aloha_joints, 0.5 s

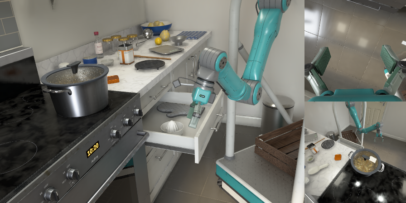R joints -24 30 102 -11 -110 -131, 921 230 910, 40 -2 -92, -48 -86 -19, 96. Camera 1402 973 1385, -38 -83 -40, -89 45 -8
[-0.420, 0.515, 1.785, -0.198, -1.924, -2.279, 1.00]

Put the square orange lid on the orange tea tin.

[-0.290, 0.407, 2.045, -0.273, -1.890, -1.910, 1.00]
